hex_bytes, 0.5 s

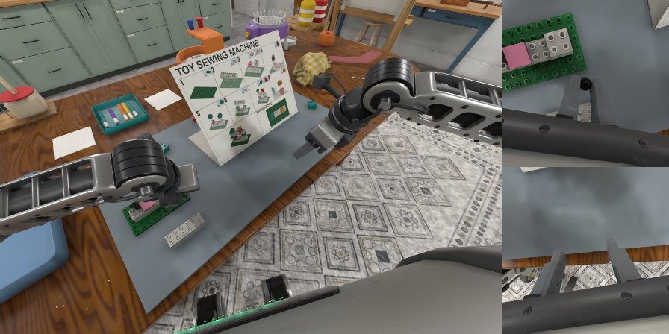R 136 332 323, -32 90 28, 66 0 75, 54. L -172 397 232, -9 93 35, 97 0 26, 15. Base. Head -14 52. Camera 484, 0 79 62, 100 0 0

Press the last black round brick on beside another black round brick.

8008008008008008008348483CB7429697F3449FFF800800800800800
